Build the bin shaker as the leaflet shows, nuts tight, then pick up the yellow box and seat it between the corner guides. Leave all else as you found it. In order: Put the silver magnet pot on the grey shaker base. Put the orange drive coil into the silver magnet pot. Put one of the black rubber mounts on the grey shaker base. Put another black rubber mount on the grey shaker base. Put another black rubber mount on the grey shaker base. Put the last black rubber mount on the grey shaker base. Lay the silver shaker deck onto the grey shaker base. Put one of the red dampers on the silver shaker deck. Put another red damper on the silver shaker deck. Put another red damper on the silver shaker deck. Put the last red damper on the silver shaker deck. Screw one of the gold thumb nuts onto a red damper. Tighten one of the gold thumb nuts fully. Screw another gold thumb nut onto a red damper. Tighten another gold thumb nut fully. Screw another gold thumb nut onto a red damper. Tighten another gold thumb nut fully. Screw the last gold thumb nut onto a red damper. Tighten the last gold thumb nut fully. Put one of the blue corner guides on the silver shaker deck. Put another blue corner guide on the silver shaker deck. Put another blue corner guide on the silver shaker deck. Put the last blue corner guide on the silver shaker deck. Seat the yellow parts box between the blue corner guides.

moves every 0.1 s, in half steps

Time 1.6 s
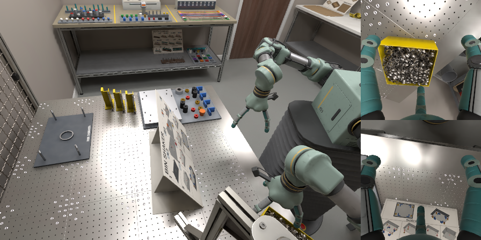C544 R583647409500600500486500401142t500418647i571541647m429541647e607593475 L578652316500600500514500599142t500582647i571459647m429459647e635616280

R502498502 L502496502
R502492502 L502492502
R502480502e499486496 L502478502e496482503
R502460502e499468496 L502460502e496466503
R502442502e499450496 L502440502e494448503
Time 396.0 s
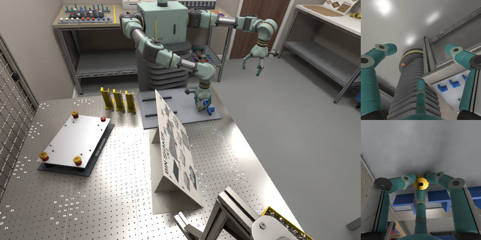C544 R538683471500600500541500591022t500481646i517509646m484510646e470605480 L618644523501600500518500402093t500555646i547473647m453473647e617601592

hold
hold
hold
hold
R496472501
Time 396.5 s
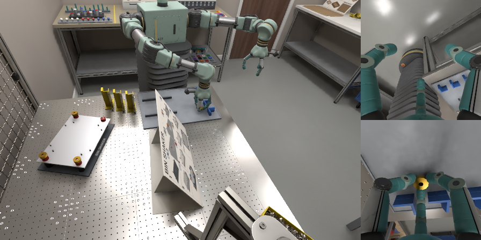C544 R537683471500600500541500591022t500481646i517509646m484510646e469605480 L618644523501600500518500402093t500555646i547473647m453473647e617601592

R492446500500496500500
R481408496500486498500
R466386492500474500500
R444378484500458500500
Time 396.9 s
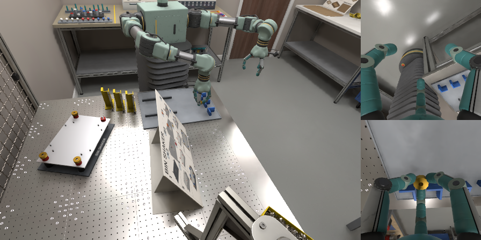C544 R535671470500600500535500594022t500481646i517509646m484510646e466597478 L618644523501600500518500402093t500555646i547473647m453473647e617601592

R424382476500446500500
R406396469500434500500
R393408464500426500500
R383422462500420500500
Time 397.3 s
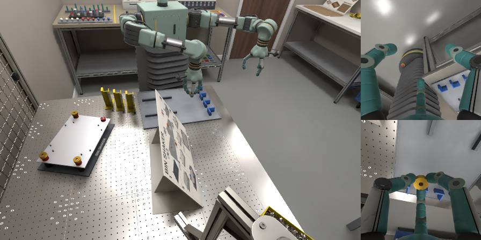C544 R519651465501600499495501600021t500481646i517509646m484510646e452583475 L618644523501600500518500402093t500555646i547473647m453473647e617601592

R378432458500416502500
R374444457500412502500
R371452456500412502500
R369460456500412500500
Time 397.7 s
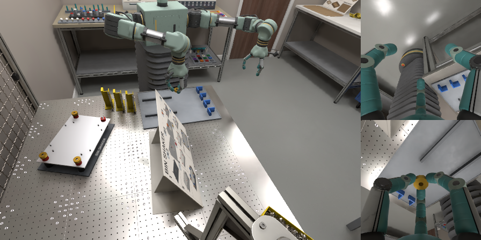C544 R499642458500600500448500585021t500481646i517509646m484510646e432575473 L618644523501600500518500402093t500555646i547473647m453473647e617601592

R369466456500412500500
R369472456500410500500
R369478456500410500500
R367484454500412500500
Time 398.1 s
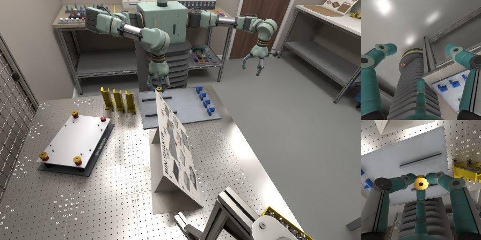C544 R477638450501600500413501549021t500481646i517509646m484510646e413571475 L618644523501600500518500402093t500555646i547473647m453473647e617601592

R367488454498412500500
R367492454498412500500
R367498454498410502500
R367504454500410502500
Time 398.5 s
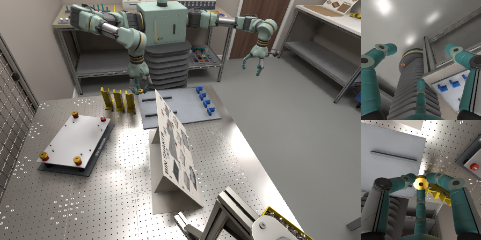C544 R458637444501600500400501507021t500481646i517509646m484510646e396571480 L618644523501600500518500402093t500555646i547473647m453473647e617601592

R369510454500410502500
R369516456500412500500
R371522456498412500500
R371534456498412500500
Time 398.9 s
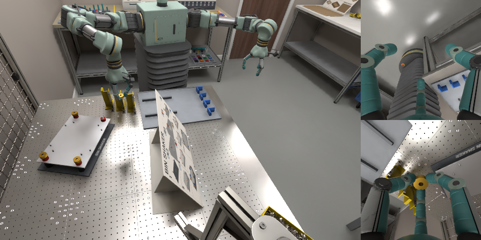C544 R436640436501600500409501458021t500481646i517509646m484510646e384574485 L618644523501600500518500402093t500555646i547473647m453473647e617601592

R376546457498412500500e452540515
R385564461498418500500e459550510
R400576466498426500500
R428576477498446502500
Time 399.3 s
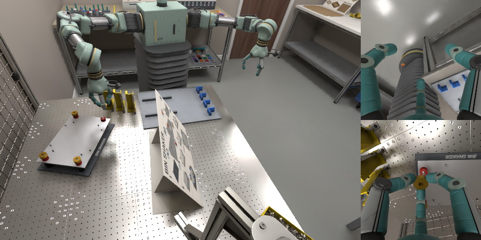C544 R415652429501600500442501418021t500481646i517509646m484510646e376581488 L618644523501600500518500402093t500555646i547473647m453473647e617601592

R459564488500466502500
R483540495
R494518501500494500500
hold
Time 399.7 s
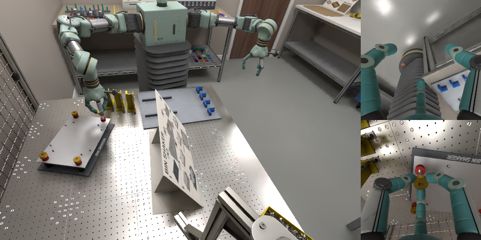C544 R411659428501600500451501413021t500481646i517509646m484510646e375585487 L618644523501600500518500402093t500555646i547473647m453473647e617601592

hold
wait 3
R500498502
R502498502
hold
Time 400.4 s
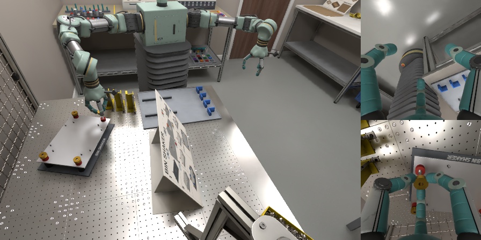C544 R411659428501600500451500413021t500481646i517509646m484510646e375586487 L618644523501600500518500402093t500555646i547473647m453473647e617601592

R502496502
hold
hold
R501510504
R501522506
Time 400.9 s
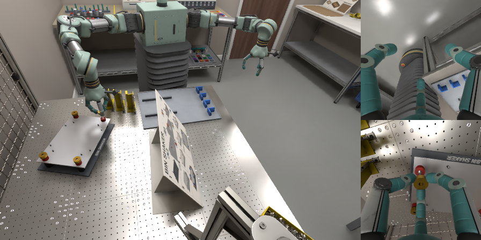C544 R412659428501600500451500413021t500481646i517509646m484510646e375586487 L618644523501600500518500402093t500555646i547473647m453473647e617601592

R500530508
R499528504
R499522504
R500516502500500498500
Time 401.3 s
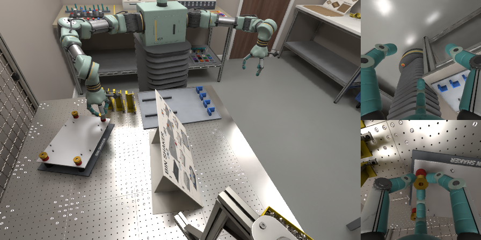C544 R412664428501600500451501413021t500481646i517509646m484510646e375588487 L618644523501600500518500402093t500555646i547473647m453473647e617601592

R500510502t500513494i483491491m514492493
hold
Rt500511495i486492492m512493494
Rt500509496i488493494m511494495
Ri489493494m510494495
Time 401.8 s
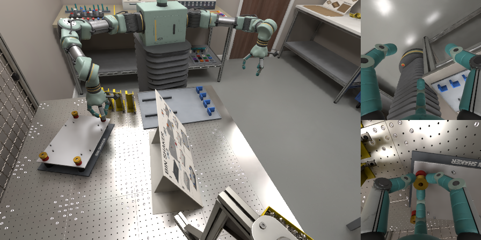C544 R412666428501600500451501413022t500481646i516509646m483510646e375589487 L618644523501600500518500402093t500555646i547473647m453473647e617601592

Ri488493494m511494495
R500498502500524500500t500512495i486492492m514492493
R500498502500568500500t500513494i484491491m515491492
R500498502500608500500
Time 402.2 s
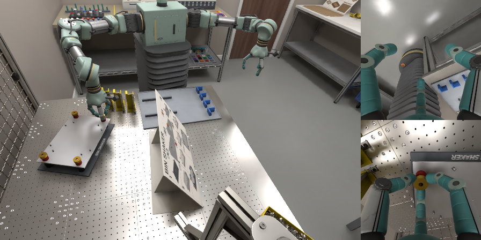C544 R412666428501600500441501419022t500481646i516509646m483510646e375589487 L618644523501600500518500402093t500555646i547473647m453473647e617601592

R500498502500632500500
R500498502500640500500
R500498502498642500500
R500498502498642500500
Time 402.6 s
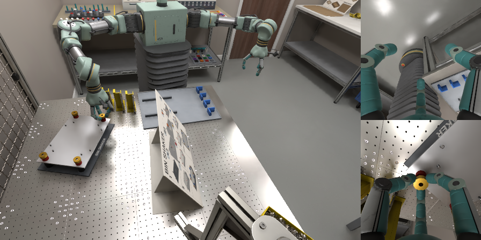C544 R412666428500600499400500493021t500482646i516510646m483510646e374591487 L618644523501600500518500402093t500555646i547473647m453473647e617601592

R500498502500642500500e504506497
R500498502500644500500
R500498502500644500500
R500498502500644500500
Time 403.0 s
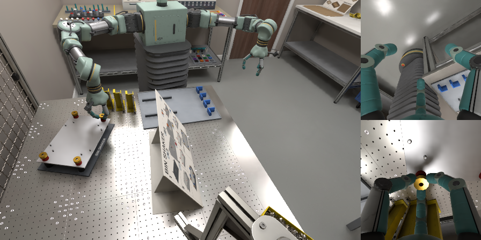C544 R412666428499600499427500568021t500482646i516510646m484510646e374592487 L618644523501600500518500402093t500555646i547473647m453473647e617601592

R500498502500642500500
R500498502500642500500e509502494
R500498502498642500500
R500498502498644500500
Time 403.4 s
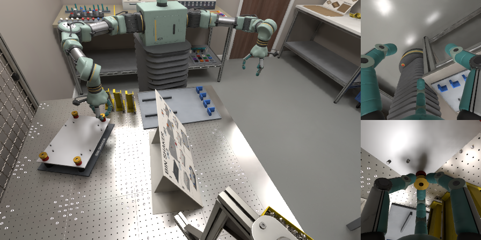C544 R412666428499600499500501600021t500482646i517509646m484510646e374593487 L618644523501600500518500402093t500555646i547473647m453473647e617601592

R500498502500644500500
R500498502500644500500
R500498502500642500500
R500498502500642500500
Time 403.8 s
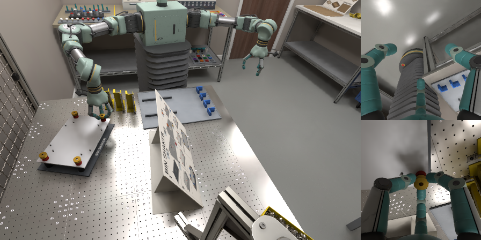C544 R412666428498600500573501568021t500482646i517509646m484510646e374594486 L618644523501600500518500402093t500555646i547473647m453473647e617601592

R500498502500642500500
R500498502500642500500
R500498502500644500500
R500498502500644500500e502508500
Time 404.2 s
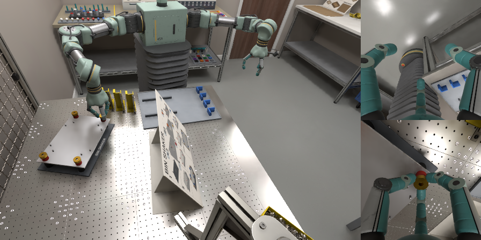C544 R412666428499600501600501493021t500481646i517509646m484510646e374596486 L618644523501600500518500402093t500555646i547473647m453473647e617601592

R500498502500644500500
R500498502500642500500
R500498502500642500500
R500498502498620500500t500507497i491496496m507495497
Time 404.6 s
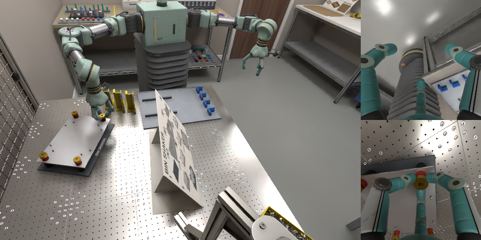C544 R412666428500600502571501430021t500481646i517509646m484510646e374598486 L618644523501600500518500402093t500555646i547473647m453473647e617601592

R500498502498578500500t500501500i500500501m501500500
R500498502500538500500t500499500i501501500m499501500
Rt500498500i502501500m498502500
R500500502500504500500t500497499i503502499m497502499
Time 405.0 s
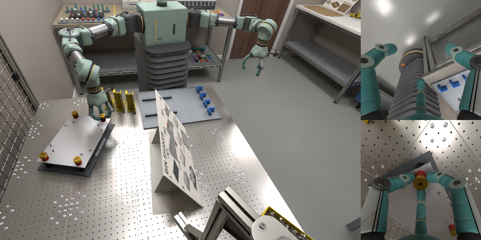C544 R412666428500600501543501410026t500479647i518510646m482511646e373599487 L618644523501600500518500402093t500555646i547473647m453473647e617601592

Rt500497500i503502500
Rt500498500m498501500
Rt500498500i502501500
Ri501501500m498500501
Ri501501500
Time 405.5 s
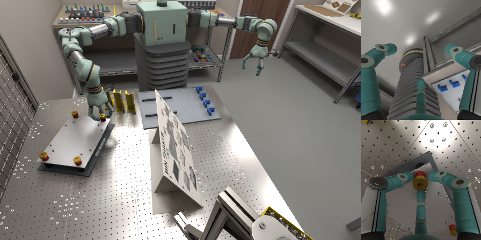C544 R412666428500600501543501410033t500475646i522512646m479512646e373599487 L618644523501600500518500402093t500555646i547473647m453473647e617601592

R498496502500476500500
R498494502500432500500i501501500
R498494502500390500500m499501500
R500494502500366500500
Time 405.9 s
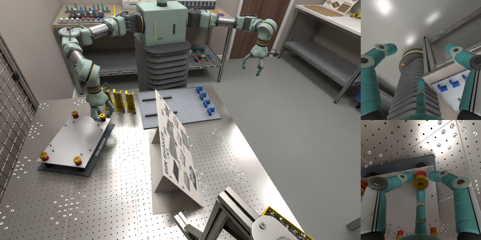C544 R412666428500600501574501433035t500475646i522513646m478513646e373598487 L618644523501600500518500402093t500555646i547473647m453473647e617601592

R500494502500358500500t500499500e511480494
R500494502500356500500
R500496502500356500500
R500496502500358500500
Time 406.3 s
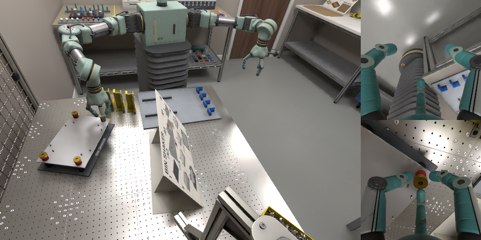C544 R412666428499600501600501509036t500474646i523513646m478513646e374595486 L618644523501600500518500402093t500555646i547473647m453473647e617601592

R500498502500358500500
R500496502500356500500
R498498502500356500500
R498498502500356500500
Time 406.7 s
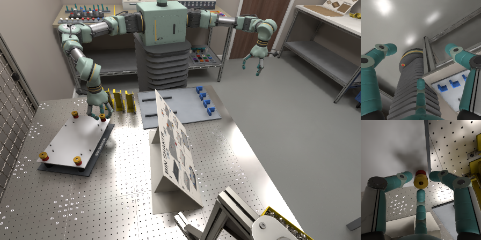C544 R412666428499600500569501572036t500474646i523513646m478513646e374594486 L618644523501600500518500402093t500555646i547473647m453473647e617601592

R498498502500356500500
R499496504500356500500
R500496502500356500500
R500498502500356500500e506486499
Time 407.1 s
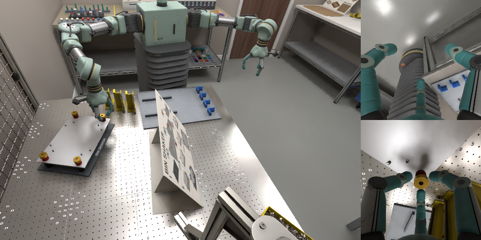C544 R412666428499600499494501600036t500474646i523513646m478513646e374593487 L618644523501600500518500402093t500555646i547473647m453473647e617601592

R498498502500356500500
R498496502500356500500
R498496502500356500500
R500496502500356500500
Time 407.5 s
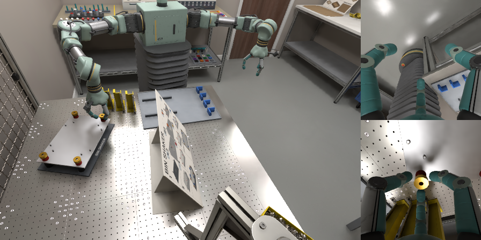C544 R412666428500600499417500555036t500474646i523513646m478513646e374591487 L618644523501600500518500402093t500555646i547473647m453473647e617601592

R500498502500358500500
R498498502500358500500
R498498502500356500500
R498498502500356500500
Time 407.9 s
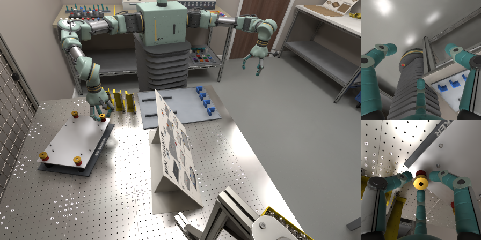C544 R412666428500600499403500476036t500474646i523513646m478513646e374590487 L618644523501600500518500402093t500555646i547473647m453473647e617601592

R498496502500356500500
R500496502500356500500
R500496502500356500500t500507500i493496500m507496500e513488493
R500498502500356500500t500501500i498499499m502499499
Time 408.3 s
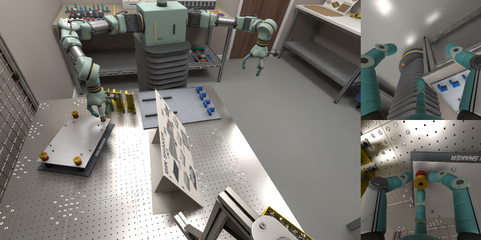C544 R412666428501600500451500413029t500477646i520511646m480512647e374589487 L618644523501600500518500402093t500555646i547473647m453473647e617601592

R498498502500382500500t500505498i492496497m508495497
Rt500504500i496498500m500500501
R498498502500494500500t500503501i498499501m498501501
R500498502500562500500t500499501i501500501m501500500
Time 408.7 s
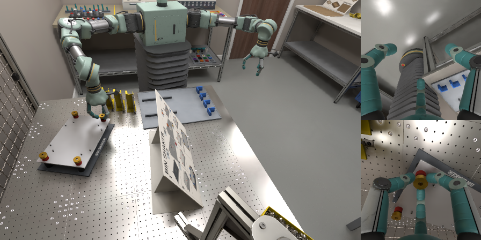C544 R412666428501600500484500401026t500479647i517510646m481511647e375588487 L618644523501600500518500402093t500555646i547473647m453473647e617601592

R498498502500610500500t500503498i494496497m508496497
R498498502500636500500t500505497i493496496m509495496
R498498502500642498500t500506497i491496495m509494496
R501496504500644498500t500507497i490496495m509492495
